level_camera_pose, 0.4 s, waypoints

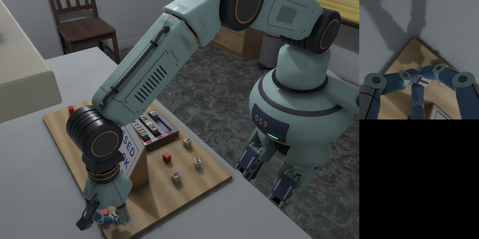R -145 573 367, 0 100 0, -71 0 70, 10, tips 0 -10 144, 13 5 145, -14 6 145. Base. Camera 1429, 0 62 78, 100 0 0
R464643342500600500429500570010t500500500i500500500m500500500 B500500500

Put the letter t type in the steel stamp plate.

R467642345499600503470497595000t500504498i488496494m512495494
